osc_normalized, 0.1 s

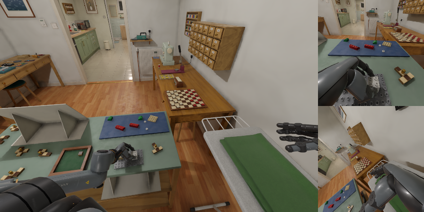R 505 -163 397, -2 88 -47, 96 -11 -25, 96, tips 17 -13 122, 29 106 124, 6 107 125, -18 107 121. L 398 368 41, 40 -46 -80, -61 -78 14, 14, tips 16 -25 123, 25 -65 124, 6 -45 63, -14 -43 56. Camera 125 43 683, 69 39 -60, 49 -87 0

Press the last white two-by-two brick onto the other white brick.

[0.000, 0.000, 0.000, 0.000, 0.000, 0.000, -1.00, 0.000, 0.000, 0.000, 0.000, 0.000, 0.000, 0.000, 0.000, 0.000, 0.000, 0.000, 0.000, -0.001, 0.001, 0.004, 0.000, 0.000, 0.000, 1.00, -0.011, 0.066, 0.029, 0.003, -0.064, 0.033, 0.000, 0.000, 0.000, 0.000, 0.000, 0.000]
